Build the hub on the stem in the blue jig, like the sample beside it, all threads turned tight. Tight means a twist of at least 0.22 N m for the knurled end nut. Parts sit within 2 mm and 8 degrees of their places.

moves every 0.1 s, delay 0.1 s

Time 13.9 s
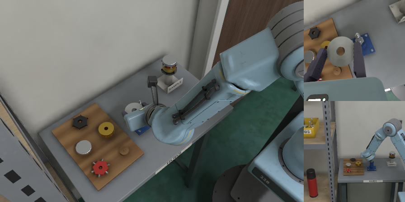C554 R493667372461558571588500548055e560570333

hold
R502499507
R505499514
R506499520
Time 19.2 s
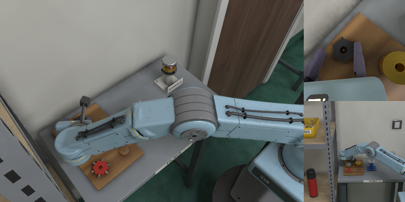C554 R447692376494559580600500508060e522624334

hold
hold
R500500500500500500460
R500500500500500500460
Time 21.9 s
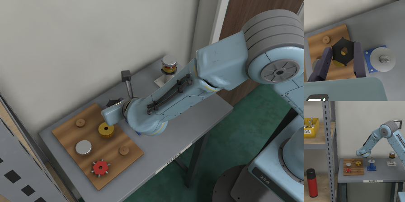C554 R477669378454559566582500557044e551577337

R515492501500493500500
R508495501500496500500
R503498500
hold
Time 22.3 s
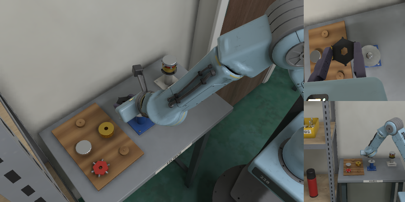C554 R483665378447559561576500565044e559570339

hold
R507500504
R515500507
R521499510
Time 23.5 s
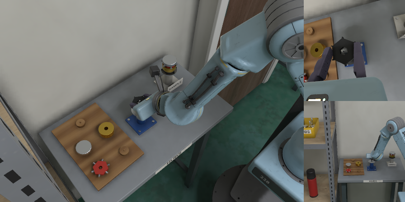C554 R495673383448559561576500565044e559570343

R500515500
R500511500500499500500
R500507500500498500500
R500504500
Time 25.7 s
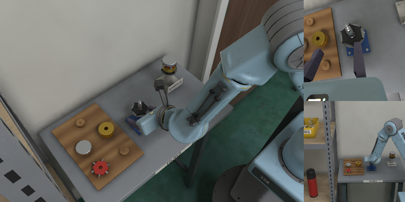C554 R496674372451559564579500561065e558571337

R461508484501510501500
R464509489501509500500
R472508493501507500500
R480507496501505501500
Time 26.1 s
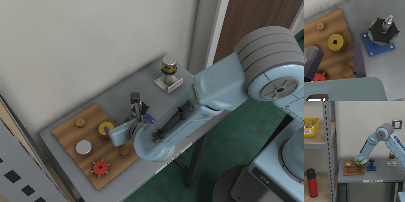C554 R480677365461557572588500548065e547581330

R485505497500503501500
R492502499
hold
R500500500
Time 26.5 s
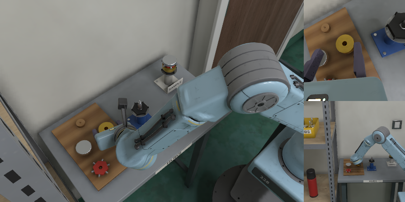C554 R473680364464557574590500543065e543586328

hold
R500501501
R498506505
R495512509
R492517512
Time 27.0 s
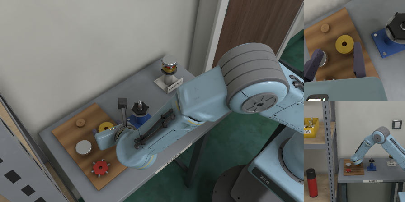C554 R473681365464557574590500544065e542587328

R492520512e486517508
R493519508
R496517504
R498513501
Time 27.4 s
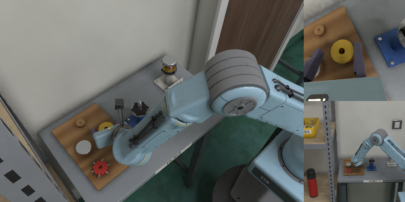C554 R470689369464557574590500543065e537594331

R498510501
R499506500
hold
hold
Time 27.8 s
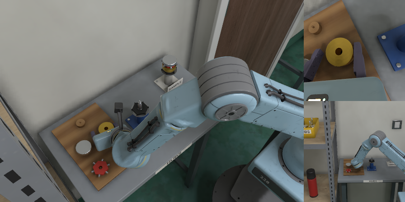C554 R469693370464557574590500544065e534597331

R500500500500500500460
R500500500500500500460
R500500500500500500460
R500500500500500500460
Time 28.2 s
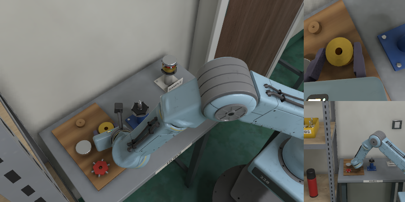C554 R469693370464557574590500544050e534597331

R500500500500500500490
R500500500500500500490
R500500500500500500490
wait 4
R500491500
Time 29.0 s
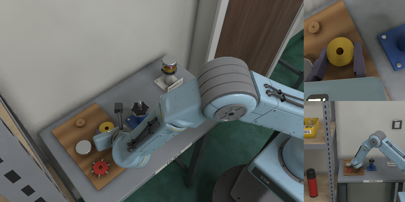C554 R469693370464557574590500544048e534597331

R501481501
R508472504
R515466507500499500500
R522462510500498500500
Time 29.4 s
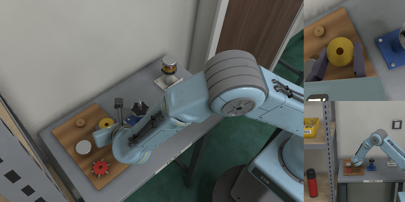C554 R470686371464557574590500544048e538592331

R526462513500498500500e530465511
R524468513e528471511
R519474511500499500500
R514481506
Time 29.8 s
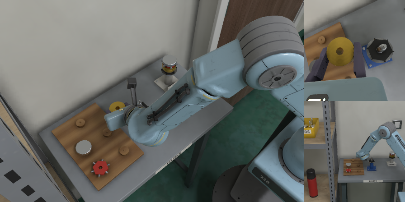C554 R480670376462557573589500546048e550577335

R509488504
R504495503501500500500
hold
hold
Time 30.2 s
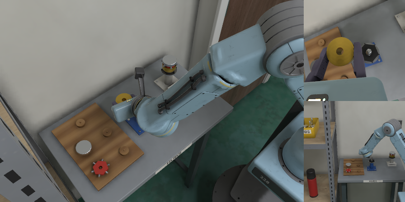C554 R485665378461556573588500547048e556572336

hold
R507500503
R515500507
R521499510
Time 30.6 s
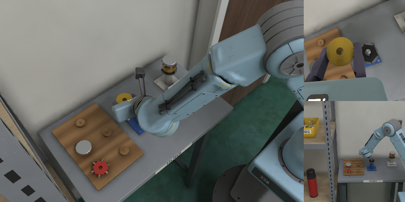C554 R486665378461556573588500547048e557572336

R522500511
R518503509
R511506505
R505509502
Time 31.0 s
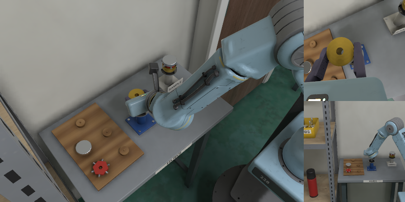C554 R495665382461556573588500547048e560569338

R501513501
R500515501
R500516500
R500514500
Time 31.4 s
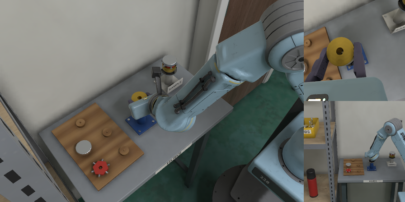C554 R496671383461556573588500547048e557572338

R500512500
R500510500
R500507500
R500504500
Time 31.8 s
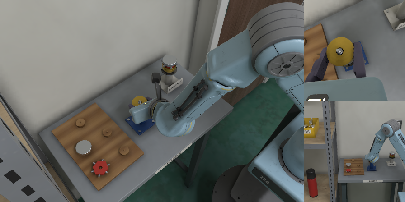C554 R496676383461556573588500547048e553575338

hold
hold
R500500500500499500517
hold
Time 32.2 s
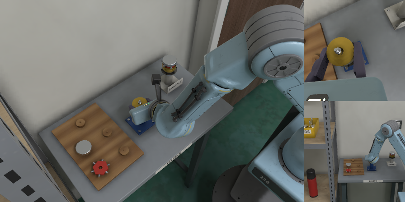C554 R496677383461556573588500547048e552576338

hold
hold
hold
hold
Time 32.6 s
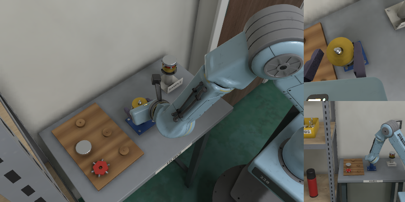C554 R496677383460556573588500548065e552575338

R504496496
R509493491
R509491480500499500500
R503493470500496500497
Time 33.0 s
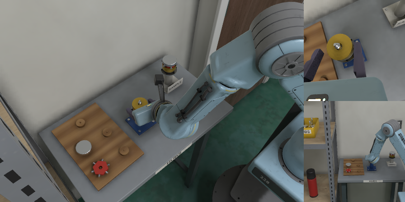C554 R498675380460556573588500548065e554574337

R492498463500492500500e503498489
R480505460500489500500
R471510458500487500500
R467511456500485500500
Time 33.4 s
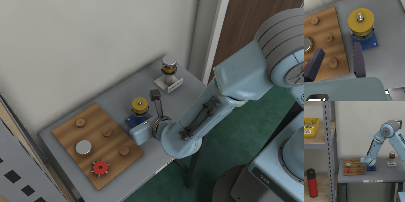C554 R493675364451556567581500559062e556573332

R466511457500485500500
R467512457500485500500
R471510463500487500500
R476508469500489500500
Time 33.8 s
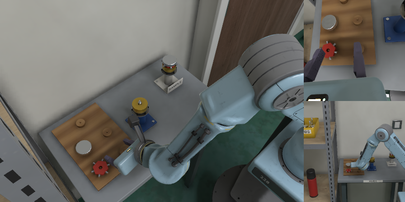C554 R478681345438556554565500576062e550579325

R484506478499492500500
R489504485499494500500
R495501494
hold
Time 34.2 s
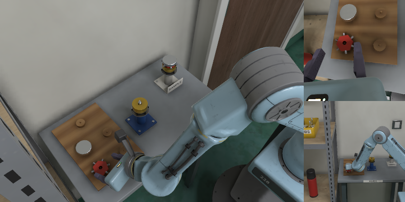C554 R472683336432557547557500582062e547583322

R500500500
hold
R499501501e498501503
R495507503e493507504
R490514506e488513504
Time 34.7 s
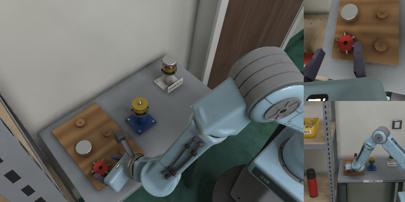C554 R471683336432557547557500582062e547583322

R486519507
R486521507
R489518504
R494513501
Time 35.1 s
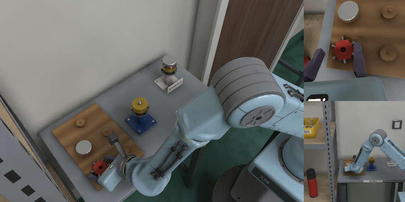C554 R466692339432557547557500582062e540590323

R498507500
hold
R500500500
R500500500500500500460
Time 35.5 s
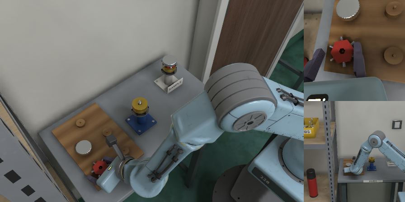C554 R465694339432557547557500582062e538593323

R500500500500500500460
R500500500500500500460
R500500500500500500460
R500500500500500500490
